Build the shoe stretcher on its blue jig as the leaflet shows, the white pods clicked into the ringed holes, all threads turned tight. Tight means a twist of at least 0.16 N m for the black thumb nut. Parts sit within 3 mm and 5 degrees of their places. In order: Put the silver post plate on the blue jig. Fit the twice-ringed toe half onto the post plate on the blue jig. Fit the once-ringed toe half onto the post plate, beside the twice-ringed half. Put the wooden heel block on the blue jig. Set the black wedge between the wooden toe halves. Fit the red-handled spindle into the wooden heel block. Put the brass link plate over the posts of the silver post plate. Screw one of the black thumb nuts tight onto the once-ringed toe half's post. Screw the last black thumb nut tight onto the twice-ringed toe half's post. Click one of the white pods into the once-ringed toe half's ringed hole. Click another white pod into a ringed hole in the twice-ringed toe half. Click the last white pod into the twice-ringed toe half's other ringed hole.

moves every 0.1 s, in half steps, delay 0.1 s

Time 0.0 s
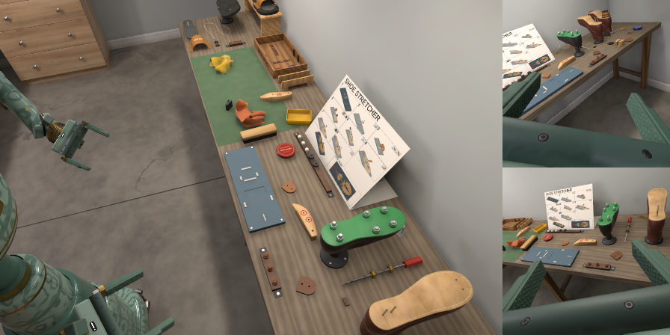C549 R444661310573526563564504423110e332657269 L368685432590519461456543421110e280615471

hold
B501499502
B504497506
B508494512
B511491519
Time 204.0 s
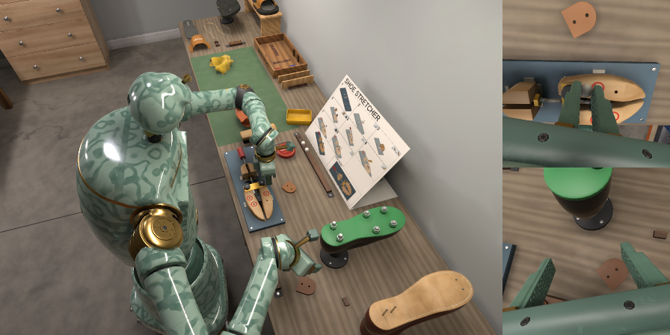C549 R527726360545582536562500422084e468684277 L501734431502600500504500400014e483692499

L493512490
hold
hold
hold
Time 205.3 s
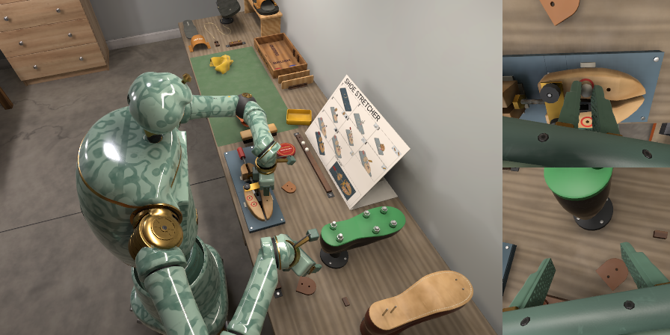C549 R527726361545582536562500422084e468683277 L500740429498600500502500400014e482697498

L498512501e494518497
L498510501
L500500500
hold
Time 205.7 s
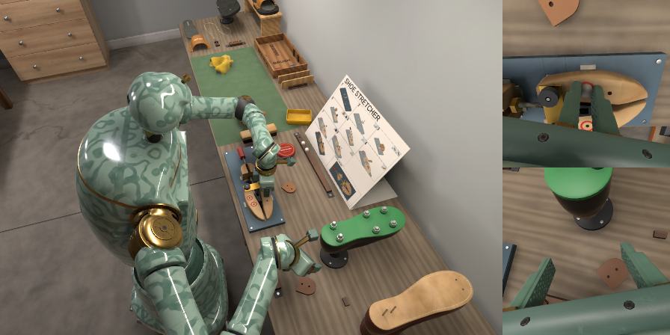C549 R527726360545582536562500422084e468683277 L500741429499600500502500400014e481699498

hold
hold
L498500501
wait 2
L499504498
L499508498
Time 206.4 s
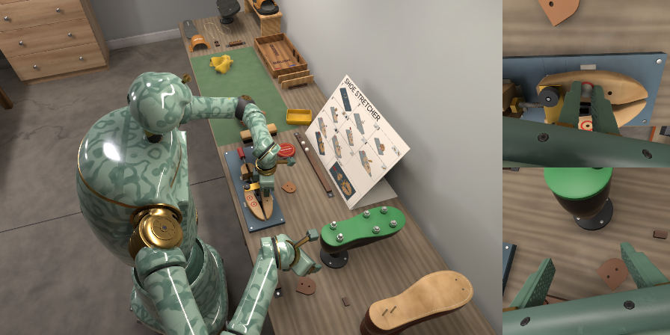C549 R527726361545582536562500422084e468683277 L500741429498600500502500400014e482699497

L498512501
L498516501
L498520501
L499522498
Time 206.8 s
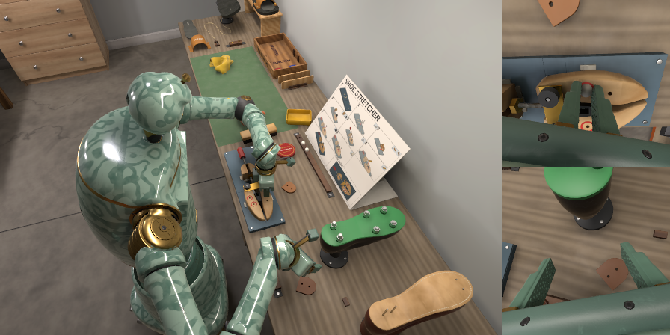C549 R527726361545582536562500422084e468683277 L500741429499600500502500400014e481699498

L499526498
L500528500
L500500500
hold
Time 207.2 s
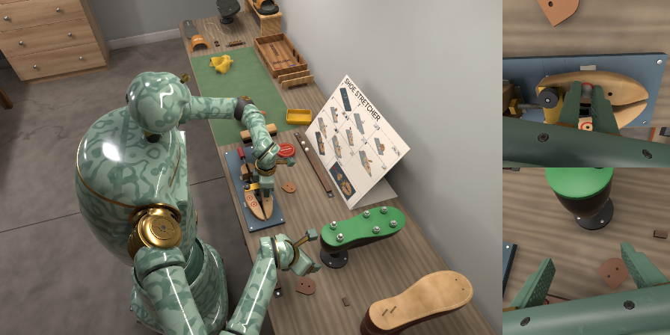C549 R527726361545582536562500422084e468683277 L500742429499600500502500400014e481699498

hold
hold
hold
hold
L499498498
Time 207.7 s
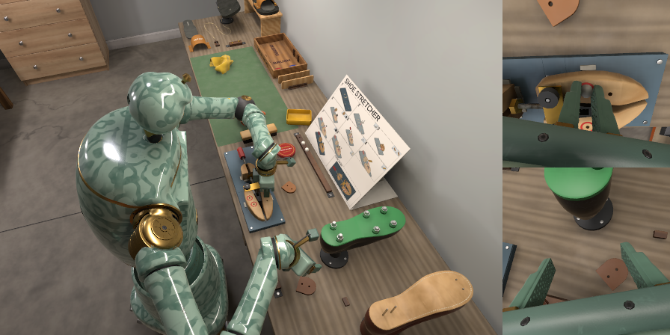C549 R527726361545582536562500422084e468683277 L500742429499600500502500400014e481699498

L499496498
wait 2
L500498500
L500500500500500500510
L500500500500500500506
hold
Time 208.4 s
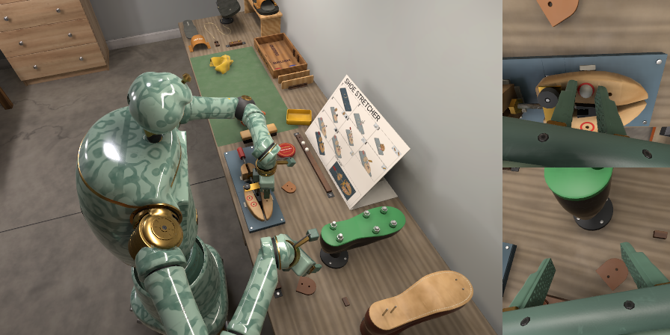C549 R527726361545582536562500422084e468683277 L500742428499600500502500400024e481699498

hold
L498500501
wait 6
L498502501
hold
hold
L498486501
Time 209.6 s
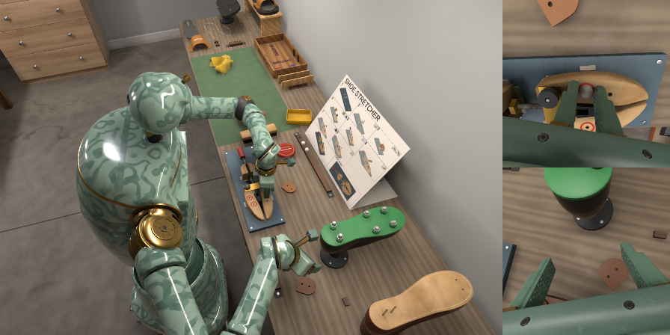C549 R527726360545582536562500422084e468683277 L500742428499600500502500400021e481699498

L499468503
L504444507501496497500
L509432518499488494500
L528438549498468483500
